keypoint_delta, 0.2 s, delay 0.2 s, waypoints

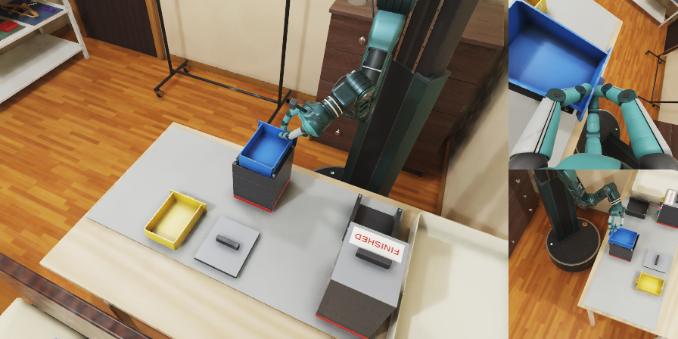R 102 707 761, -63 72 28, 44 4 90, 0, tips 0 -11 153, 5 3 150, -6 3 150. Base. Camera 900, 1 76 66, 100 -1 0

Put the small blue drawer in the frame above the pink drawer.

R492518504501507479516509511t500525484i477487481m523487482 B500500500
